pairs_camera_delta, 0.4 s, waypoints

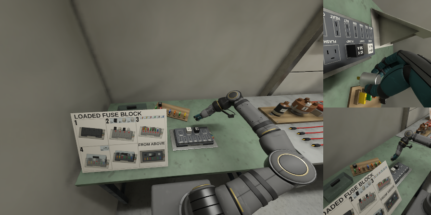R 231 60 669, -24 33 91, -89 30 -34, 23, tips 13 21 105, 18 57 105, 3 57 106. Base. Camera 592, 0 -76 -66

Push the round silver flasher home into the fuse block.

position x=+33 y=+53 z=-29 rotation rx=-1.8 ry=-5.0 rz=-5.4 grip=-15 thumb thumb_x=+1 thumb_y=+10 thumb_z=-2 index index_x=+0 index_y=-6 index_z=-1 middle middle_x=+0 middle_y=-4 middle_z=-1 | base forward=+0 left=+0 turn_left=+0.0
